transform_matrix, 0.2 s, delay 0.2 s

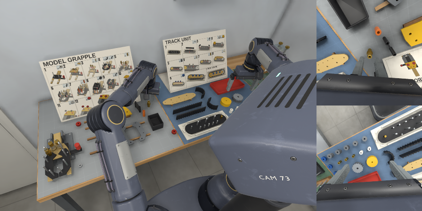R 410 -454 161, 0 0 -100, 34 94 0, 110. L 598 -43 63, 18 -10 -98, 51 86 0, 28. Base. Camera -43 204 749, 61 -29 -73, -39 -92 4
right matrix: -0.939 0.343 0.002 0.410 0.343 0.939 0.004 -0.454 0.000 0.004 -1.000 0.161; gripper: 0.110
left matrix: -0.843 0.507 0.180 0.598 0.496 0.862 -0.103 -0.043 -0.207 0.003 -0.978 0.063; gripper: 0.028
base: 0.000 0.000 0.000

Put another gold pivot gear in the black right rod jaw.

right matrix: -0.939 0.343 0.002 0.410 0.343 0.939 0.004 -0.455 0.000 0.004 -1.000 0.161
left matrix: -0.843 0.507 0.180 0.598 0.496 0.862 -0.102 -0.042 -0.207 0.003 -0.978 0.043; gripper: 0.000
